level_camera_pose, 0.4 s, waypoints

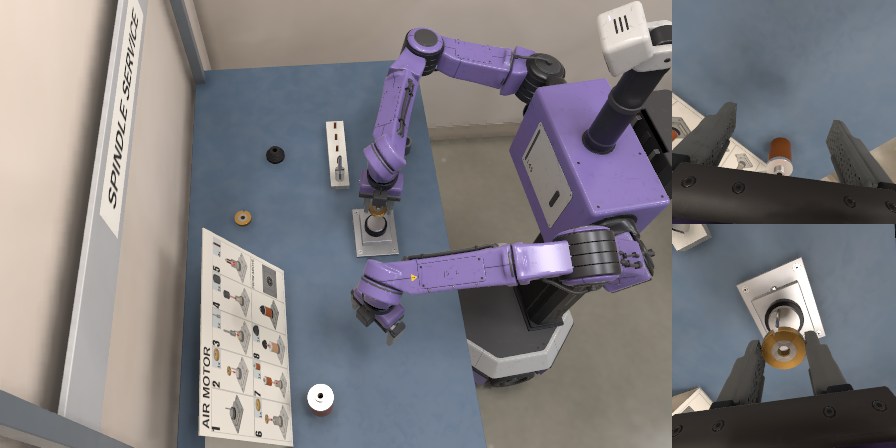R 103 1216 699, 0 100 0, 99 0 -12, 43. L 83 1160 393, 0 100 0, 66 0 -75, 94. Base. Camera 1354, 0 88 47, 100 0 0
R526804425500600500599500488043 L521790348500600500566500425094 B500500500

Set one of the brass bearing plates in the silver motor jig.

R526809425500600500599500489033
